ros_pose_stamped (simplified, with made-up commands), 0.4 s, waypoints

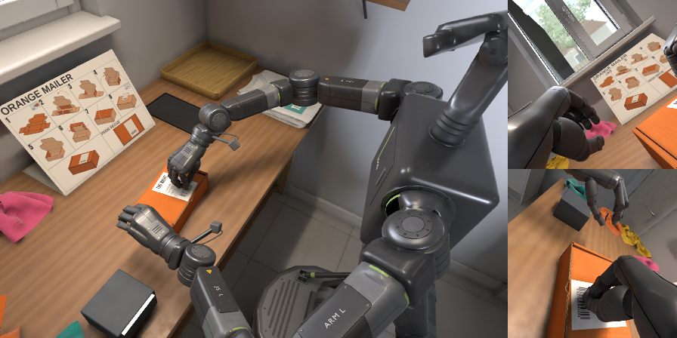R 555 57 90, 5 13 -99, 34 93 14, 0, tips 12 44 123, 21 48 125, 4 51 125, -12 51 122, -28 53 109. L 586 245 142, 71 -21 -67, -64 18 -74, 17, tips 15 -31 125, 21 -63 125, 4 -62 125, -13 -63 122, -27 -65 109. Base. Camera 219 607 856, 17 -67 -73, -93 -34 10
right_pose: {position: {x: 0.5554, y: 0.0574, z: 0.0901}, orientation: {x: 0.174, y: 0.982, z: 0.069, w: 0.013}}
right_gripper: {position: 0.0000}
right_thumb: {thumb_x: 0.0125, thumb_y: 0.0436, thumb_z: 0.1234}
right_index: {index_x: 0.0210, index_y: 0.0481, index_z: 0.1248}
right_middle: {middle_x: 0.0043, middle_y: 0.0506, middle_z: 0.1251}
right_ring: {ring_x: -0.0122, ring_y: 0.0509, ring_z: 0.1218}
right_little: {little_x: -0.0276, little_y: 0.0526, little_z: 0.1092}
left_pose: {position: {x: 0.5856, y: 0.2447, z: 0.1422}, orientation: {x: -0.551, y: 0.729, z: -0.326, w: 0.244}}
left_gripper: {position: 0.0165}
left_thumb: {thumb_x: 0.0147, thumb_y: -0.0308, thumb_z: 0.1246}
left_index: {index_x: 0.0212, index_y: -0.0626, index_z: 0.1250}
left_middle: {middle_x: 0.0037, middle_y: -0.0622, middle_z: 0.1250}
left_ring: {ring_x: -0.0126, ring_y: -0.0629, ring_z: 0.1218}
left_little: {little_x: -0.0271, little_y: -0.0649, little_z: 0.1094}
base: {forward: 0.0000, left: 0.0000, turn_left: 0.000}

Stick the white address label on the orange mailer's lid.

right_pose: {position: {x: 0.5520, y: 0.0577, z: 0.0803}, orientation: {x: 0.174, y: 0.982, z: 0.069, w: 0.013}}
right_thumb: {thumb_x: 0.0162, thumb_y: 0.0542, thumb_z: 0.1197}
right_index: {index_x: 0.0202, index_y: 0.0439, index_z: 0.1227}
right_middle: {middle_x: 0.0043, middle_y: 0.0476, middle_z: 0.1241}
right_ring: {ring_x: -0.0122, ring_y: 0.0511, ring_z: 0.1218}
right_little: {little_x: -0.0275, little_y: 0.0534, little_z: 0.1092}
left_pose: {position: {x: 0.5860, y: 0.2446, z: 0.1419}, orientation: {x: -0.551, y: 0.728, z: -0.326, w: 0.246}}
left_gripper: {position: 0.0166}
left_thumb: {thumb_x: 0.0146, thumb_y: -0.0309, thumb_z: 0.1246}
left_middle: {middle_x: 0.0037, middle_y: -0.0621, middle_z: 0.1251}
left_ring: {ring_x: -0.0126, ring_y: -0.0621, ring_z: 0.1214}
left_little: {little_x: -0.0275, little_y: -0.0648, little_z: 0.1093}
base: {forward: 0.0004, left: 0.0000, turn_left: 0.000}
